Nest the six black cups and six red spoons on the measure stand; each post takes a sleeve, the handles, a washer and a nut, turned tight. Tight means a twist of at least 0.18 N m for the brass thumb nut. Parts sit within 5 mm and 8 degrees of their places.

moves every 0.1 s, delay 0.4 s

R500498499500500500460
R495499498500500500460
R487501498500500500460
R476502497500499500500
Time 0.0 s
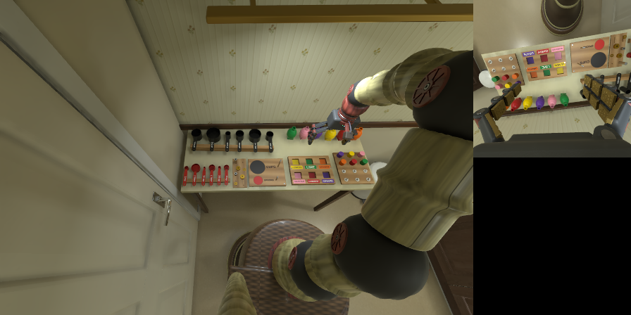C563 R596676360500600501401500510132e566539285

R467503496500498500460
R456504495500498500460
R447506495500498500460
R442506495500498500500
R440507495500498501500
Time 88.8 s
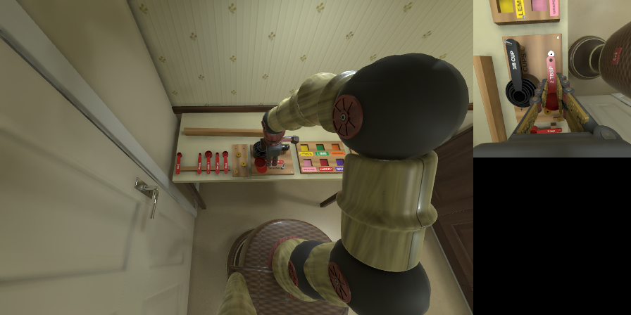C563 R539692346511599500500500400017e542540283

R501513499
R501511499
R501510499
R501508499
R501507498
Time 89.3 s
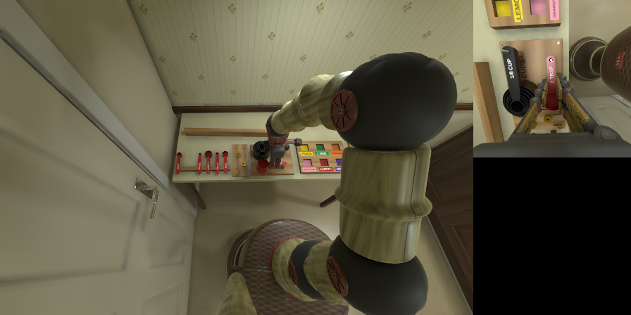C563 R542696346511599500500500400017e542542287

R500506498
R500504499
R501501499500500500511
hold
hold
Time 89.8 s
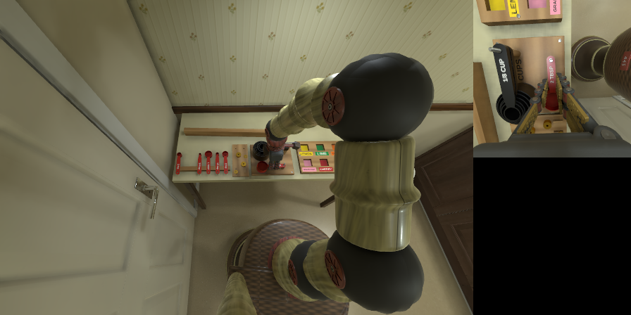C563 R542703346511599500500500400017e542545291

hold
hold
hold
hold
hold
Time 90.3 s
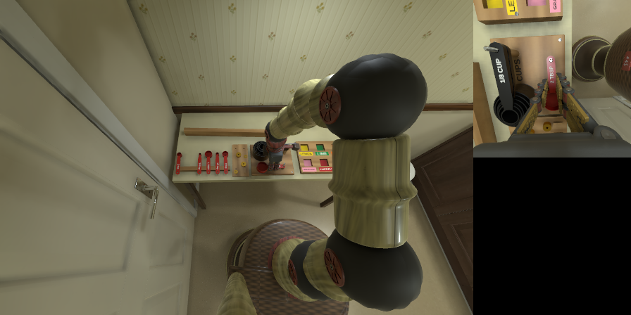C563 R542704346511599500500500400017e542546292

R501488499
R499477499
R493464500500504500500
R485460500500510500500
R466470503500520500500
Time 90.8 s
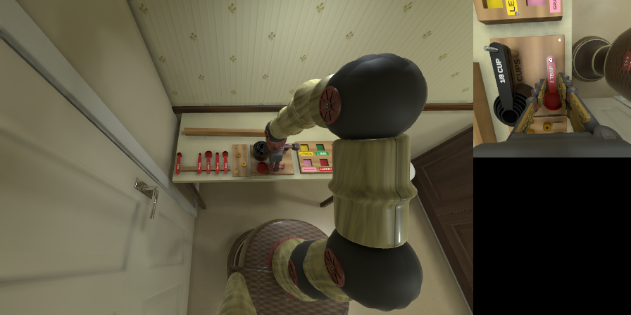C563 R542704346511599500500500400028e542546292

R449487505500529500500
R440498506499533500500
R440499506500534500500
R440499505500535501500
R440498504500535501500
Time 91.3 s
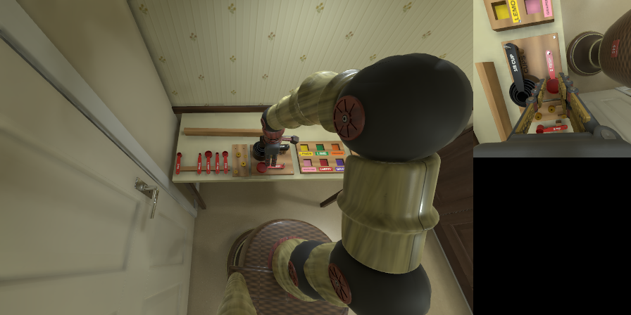C563 R534689347511599499485501401029e540540282

R440499504500535501500
R440499505501535501500
R440499505501535501500
R441500505501534501500
R447507504500531501500
